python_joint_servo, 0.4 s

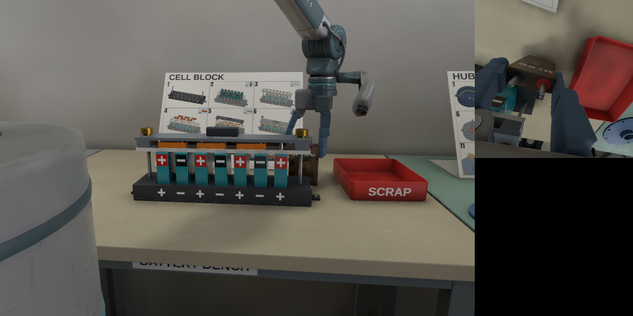R joints 51 68 56 0 57 143, 490 -565 883, 0 0 -100, -24 -97 0, 73. Torso joints 264. Base. Camera -311 -275 1079, 96 -11 -25, -12 -99 -1
arm.servo_j([0.888, 1.183, 0.970, 0.002, 0.988, 2.492])
arm.gripper.move(0.073)
torso.move(0.264)
base.move(0.000, 0.000, 0.000)

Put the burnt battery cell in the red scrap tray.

arm.servo_j([0.897, 1.113, 0.976, 0.009, 1.049, 2.381])
arm.gripper.move(0.063)
